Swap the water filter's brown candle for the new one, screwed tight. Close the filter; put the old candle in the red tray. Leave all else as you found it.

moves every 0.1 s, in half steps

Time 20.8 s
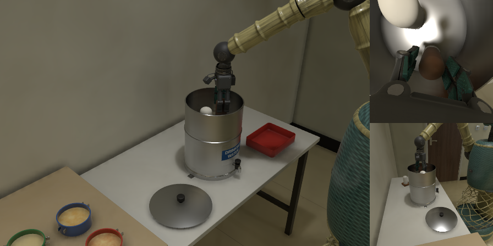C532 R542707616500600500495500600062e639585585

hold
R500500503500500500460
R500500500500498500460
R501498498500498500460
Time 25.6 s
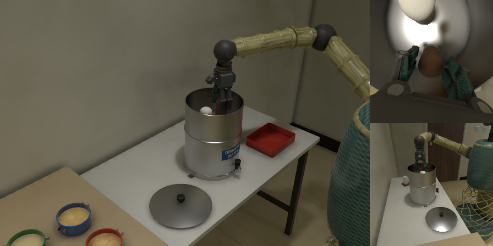C532 R543705617500600500468500595062e653651664

R500500497500552500500e499486494
R500500497503586500500
R500500497503600500500e503472490
R500500497502602501500
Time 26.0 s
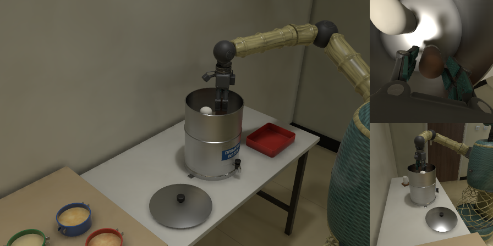C532 R543705617500600500523499597062e653646662

R500500500500604500500e505472489
R500500500500604500500
R500500500502602501500e505468486
R500498500502602501500
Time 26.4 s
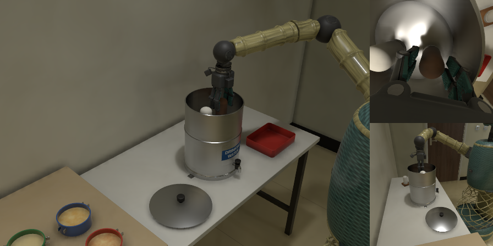C532 R543705617500600500585500553062e654639659

R500500500502604501500e505466484
R500500500502602501500
R501500498500604500500e501466481
R500498497500606500500
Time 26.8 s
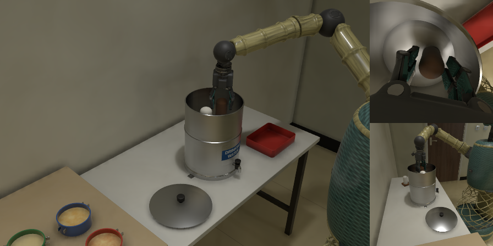C532 R543705617500600500597500477062e655631655

R500500500502606501500e501460476
R500500500502608501500
R500498497500608500500e500460470
R498498499500608500500
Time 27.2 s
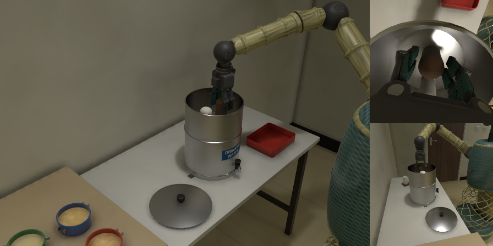C532 R543706616500600500549500413062e655622649

R500500500502608501500e499456464
R500498500503608500500
R501498498502606501500e495454459
R498500499502608501500
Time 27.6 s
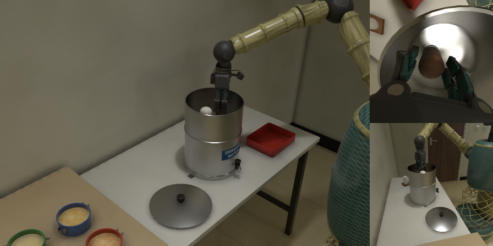C532 R542706616500600500470500405062e654612641

R500500500500608500500e492454450
R501500498500608500500e492456447
R500500500502608501500
R500498500502608501500e487454436
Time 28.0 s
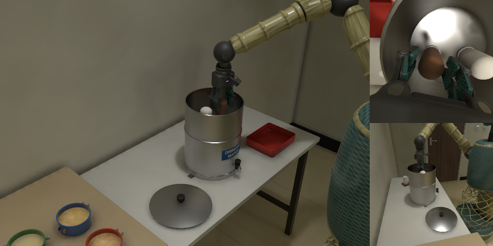C532 R542706617500600500409500458062e652601628

R500498497501606498500
R500500500501608498500e482458430
R500500500502608501500
R501498498502608501500e479462423
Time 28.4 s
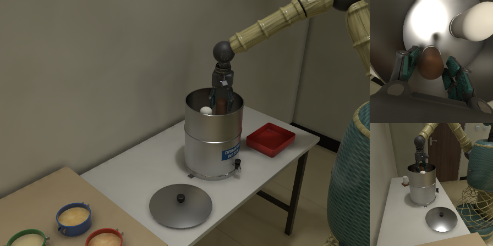C532 R542706616500600500407500537062e648592613

R501498498502608501500
R498500499502606501500e473472416
R498500499503608500500
R500500500501606498500e468484415
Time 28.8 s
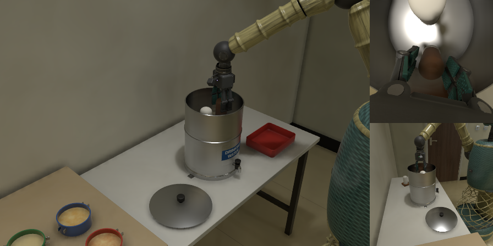C532 R542706616500600500465500594062e642586593

R500500500500572500500
R500500500502528501500
R502500501500506500500
R501498498500500500460
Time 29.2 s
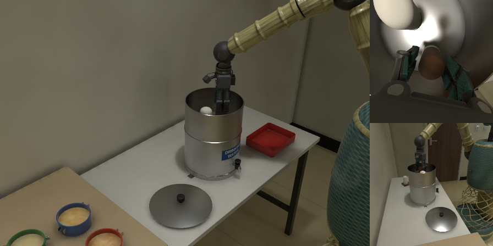C532 R542706616500600500498500600062e639585586

R500500500500498500460
R500500500500498500460
R500500497500500500490
R500500497500498500490
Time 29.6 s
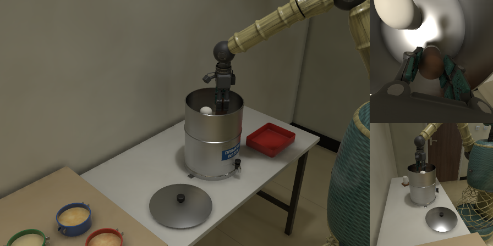C532 R542706616500600500498500600046e639585586

R500500497500466500490
R501500498500424500500e524512565
R500500500498400499500
R500500500498392499500e530524591
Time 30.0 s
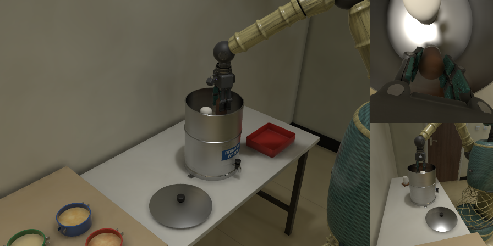C532 R542706616500600501452499588046e643587597

R500500500497390500500
R500502500496390499500e529536593
R500502500496392499500e524542592
R498502499497392498500e521548590
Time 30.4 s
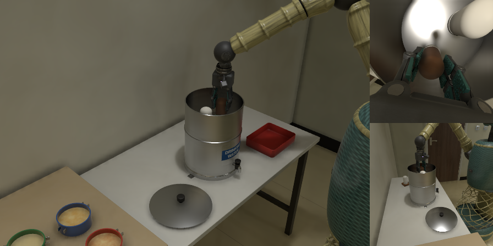C532 R542706616499600501403499524046e649593615

R498502499497392498500
R498502499495392496500e513552577
R498502499498392496500e510554571
R500502500498392496500
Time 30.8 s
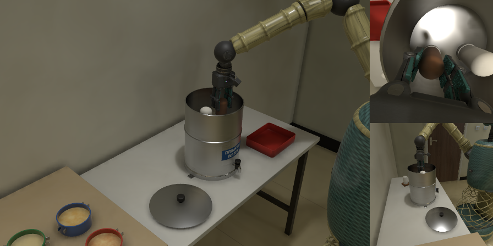C532 R543706616499600500411499454046e653603631

R498502499500390497500e505554558
R498502499500392497500
R498502499500392497500e500550547
R498502499500392497500
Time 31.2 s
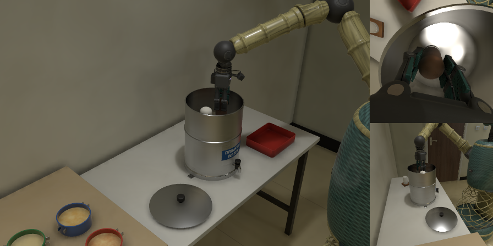C532 R543706617500600500484500401046e655614643

R498502499498392499500e500550540
R498502499498392499500
R498502499498392499500e500550537
R498502499498392499500
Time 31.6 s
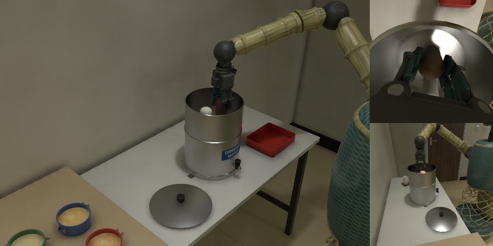C532 R543705617500600501561501421046e655624651

R498502499497390498500e499548532
R498502499497392498500
R498502499497394498500e497544525
R498500499497398498500
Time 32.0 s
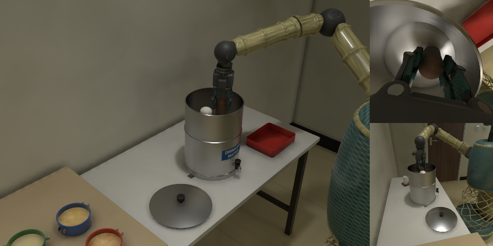C532 R543705617499600501600501491046e655633657

R498500499498396496500e493542520
R498498499498396496500
R498498499498398496500e491536516
R498496499500398497500
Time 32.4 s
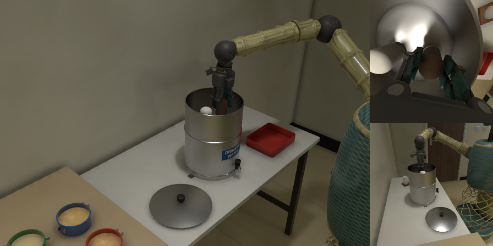C532 R543705617499600500577501563046e655641661

R498494499500396497500e490530510
R498494499501398498500
R498496499501398498500e493530510
R501498498498396499500
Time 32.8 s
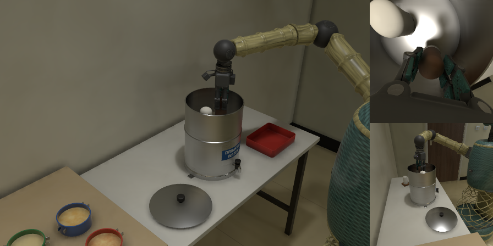C532 R543704617500600500509500600046e653648663

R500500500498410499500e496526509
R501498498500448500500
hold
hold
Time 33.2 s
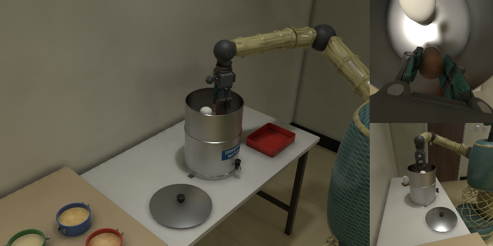C532 R543704617500600500467500595046e653651664

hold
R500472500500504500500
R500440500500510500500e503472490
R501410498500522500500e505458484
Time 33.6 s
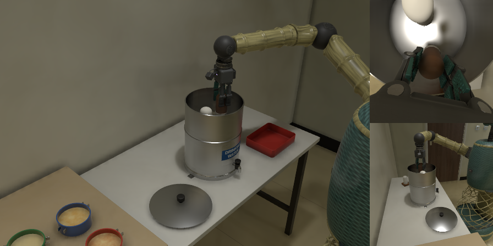C532 R543700617500600500470500595047e653648663

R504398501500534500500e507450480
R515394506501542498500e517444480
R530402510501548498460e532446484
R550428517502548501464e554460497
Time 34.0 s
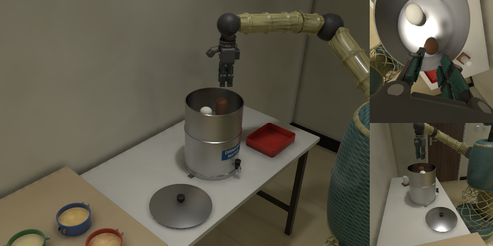C532 R545679618500600500496500600037e657636659

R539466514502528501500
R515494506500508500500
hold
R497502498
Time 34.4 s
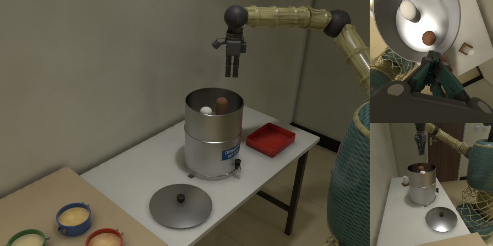C532 R551672620500600500514500599000e663634660

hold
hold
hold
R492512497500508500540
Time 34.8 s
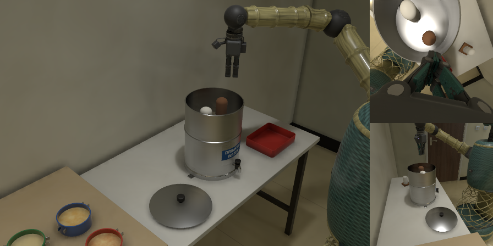C532 R551672620500600500514500599000e663634660

R486524495500516500540
R483530493500522500540
R483528493500526500540
R483526493500528500530
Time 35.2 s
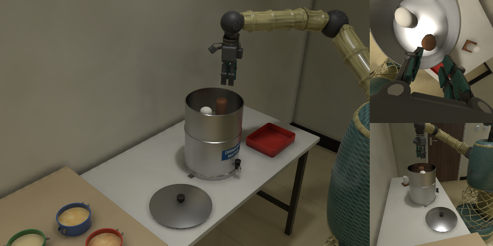C532 R548677619500600500527500596045e660634659

R483528493500528500500e485504497
R483530493500528500500e484506498
R483528493502528501500e485504497
R485524494502522501500
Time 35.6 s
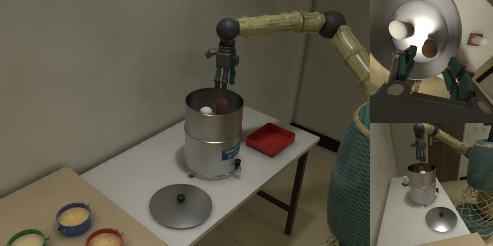C532 R544684617500600500549500587070e657635658

R486522495500516500500
R492514497
R498504499500502500500
hold
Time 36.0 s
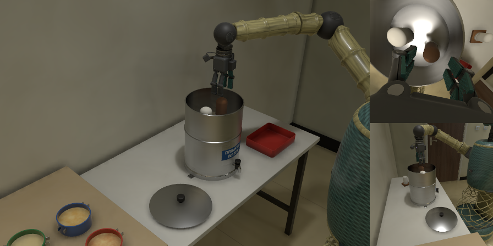C532 R543687617500600500556500583070e655635658

hold
R498524499500506500500
R498548499500512500500
R500564500500516500500e497522510
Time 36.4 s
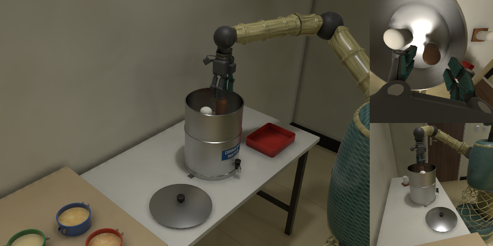C532 R542693617500600500559500580070e654636658

R501564498500518500500e499524512
R501554498500516500500e499518509
R501542498500512500500e498514506
R500522500
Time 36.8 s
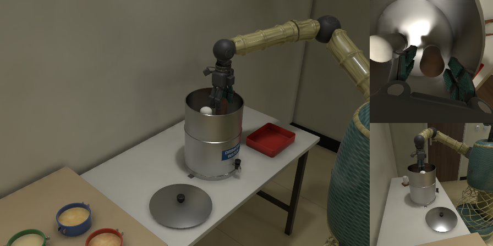C532 R542705617500600500568500573070e654641660

hold
hold
R498500499500500500460
R500500500500500500460
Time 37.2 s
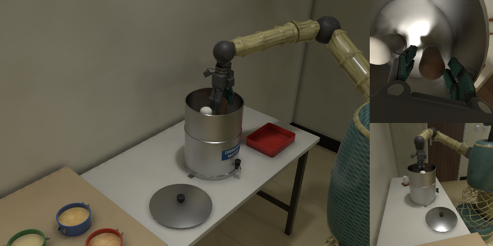C532 R542706617500600500569500573070e654641660

R500500500500500500460
R500498500500500500460
R500500497500500500490
R500500497500500500490
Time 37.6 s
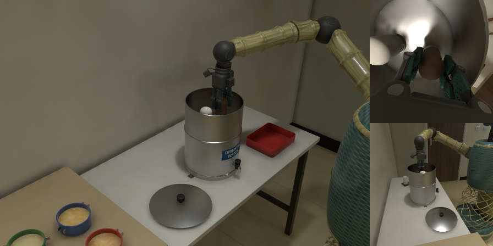C532 R543706617501600500569500572046e654641660

R500498497500478500490
R500496497499440502500e499518509
R498494499499412502500
R497494500499398502500e496530512
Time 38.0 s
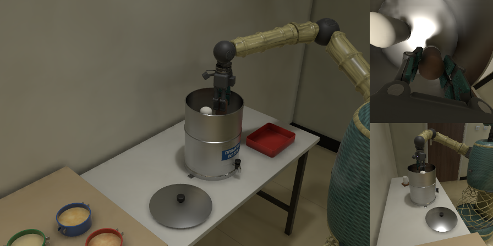C532 R543705617500600500539500592047e654644661

R498492499500398500500
R498492499500394500500e495530511
R498492499500416500500e496526509
R498494499500456500500
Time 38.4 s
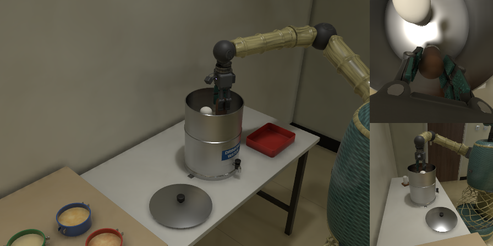C532 R543705617501600500472500596047e653649663

R498494499
hold
hold
R498498499499498502515
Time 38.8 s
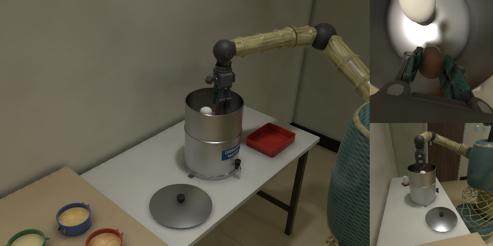C532 R542704617500600500468500595046e652650663

hold
hold
hold
R501500498500524500500
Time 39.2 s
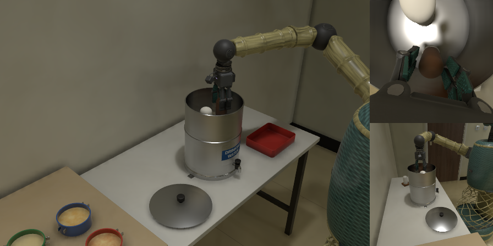C532 R542704617500600500470500595062e653650664

R501502498500566500500e502482494
R500500500503592500500
R500500500503602500500e504468488
R501500498500602500500
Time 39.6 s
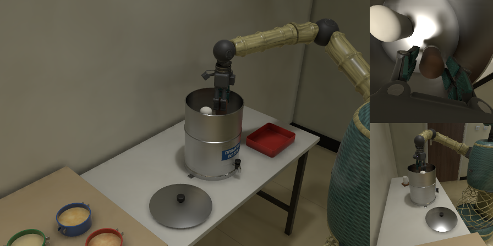C532 R542705617500600500538500593062e653644662

R500502500500604500500e505474489
R500500500502602501500
R498500499502602501500e503468485
R500498497502604501500
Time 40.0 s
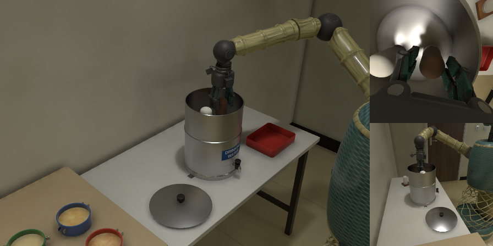C532 R542705617500600500592500539062e654637658

R500500500502606501500e503466482
R500500500502606501500
R500500500500608500500e501462478
R501500498500608500500
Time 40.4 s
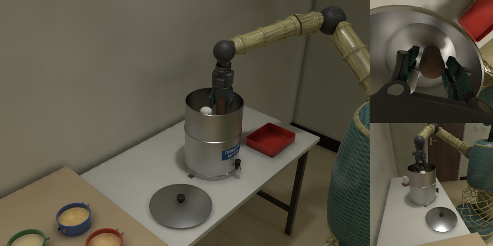C532 R542705617500600500592500460062e655629654

R501502498502606501500e500460473
R500500497502608501500
R500500500500606500500e498460469
R500500500500606500500
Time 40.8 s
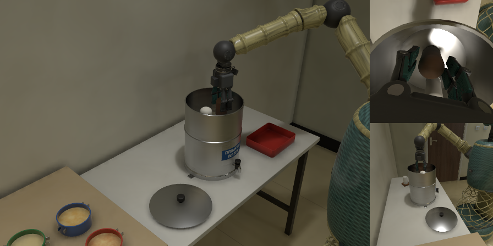C532 R542706616500600500533500406062e655620647

R500500500502608501500e496456462
R500498500503598500500
R500500497500558500500
R498500499500518500500
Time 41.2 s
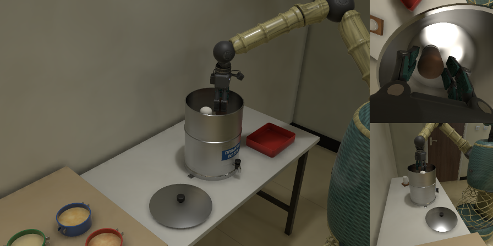C532 R542706616500600500478500402062e654611640

hold
R500500500500500500460
R500498497500500500460
R501500498500500500460
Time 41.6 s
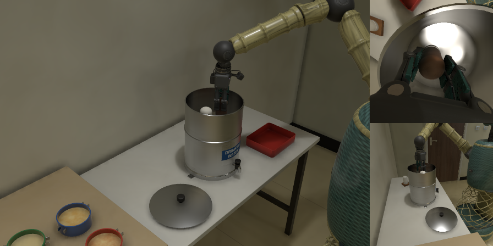C532 R542706616500600500477500403047e654611640

R500500500500498500460
R500500500500488500490e501510508
R500500500500450500490
R500500500500412500490e504542538
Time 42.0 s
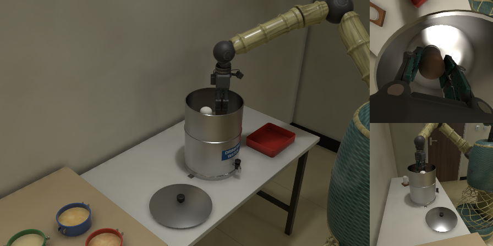C532 R542706616500600500494500400046e654613642

R500500500498396499500
R500500500498392499500e502548538
R501500498500392500500
R501500498500392500500e501546533
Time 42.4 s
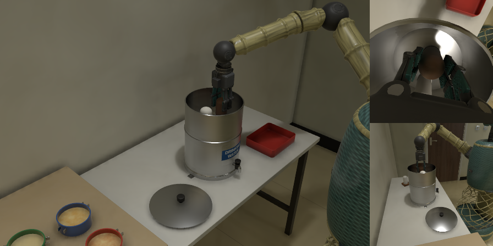C532 R542706617500600500568500427046e655623650

R498498499498394499500
R499498502498392499500e497544528
R500498500500392500500
R500498500500392500500e499538522
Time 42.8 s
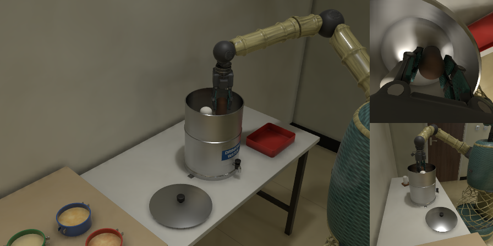C532 R543705617500600500599500510046e654633656

R498496499500394500500
R498496499498398499500e497536518
R498494499498398499500
R500496500499398502500e498534516
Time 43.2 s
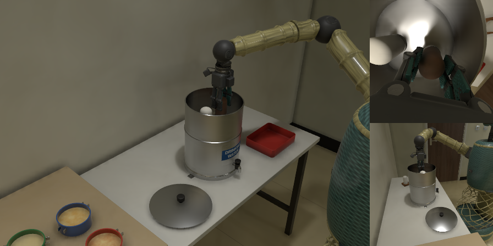C532 R542705617500600500563500578046e654640660

R500496500499398502500
R502496501498396499500e495532514
R501498498498396499500
R498500499500400500500e495530511
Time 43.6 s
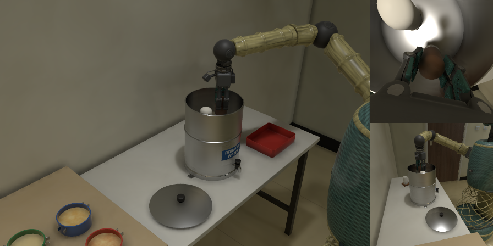C532 R543704617500600500490500599046e653647663

R500498497500428500500
hold
R501498498500494500500
R500498500
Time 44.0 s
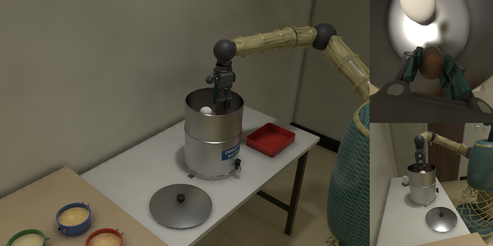C532 R543704617500600500468500595046e653650664

hold
hold
R500478497500504500500
R500450497500508500500
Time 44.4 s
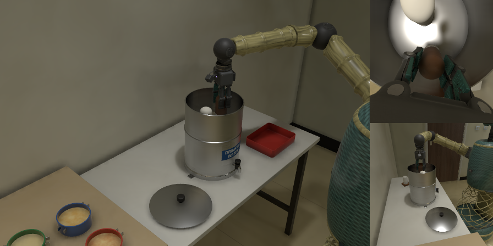C532 R542701617500600500469500595046e653649663

R501420498500518500500e503464485
R504402501500530500500e506456482
R511396505500540500500e516448482
R523396509501546498500e526444482
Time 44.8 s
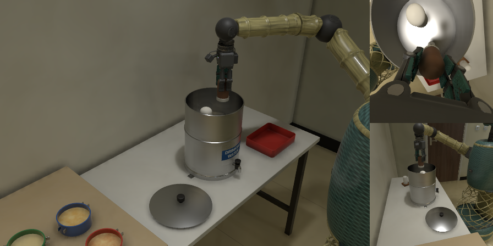C532 R544680618500600499494501600046e655639660

R550414517503550500500e550452492
R574442524502550501500e579468508
R590482533501550508500e602486523
R591518534504550515500e619504530
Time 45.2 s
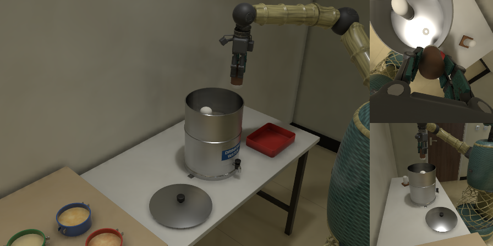C532 R561671623495600502532500595046e671632661

R588542532509550521500e625514529
R582550530516550526500e621520524
R576556528519548529500
R573562526522546528500
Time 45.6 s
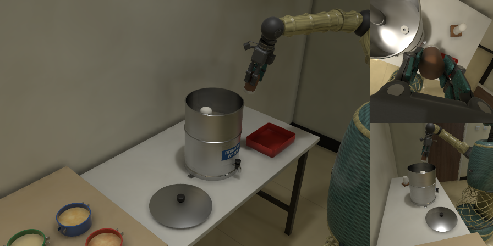C532 R576682629480597515561500579046e698636667

R568566525524548525500e576520508
R564570524528548523500e551516505
R558576522530548520500e525510503
R553578519530548517500e500506503
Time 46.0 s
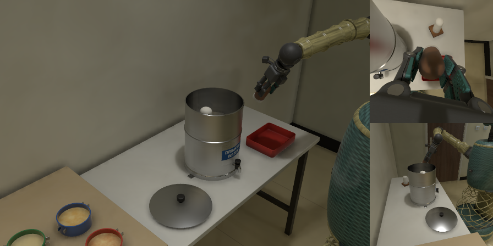C532 R592700636474585546588500548046e710640668

R547582517532548514500e466502502
R543588516535548510500e433500503
R535592513537548507500e398500504
R529594511536548504500e368508500
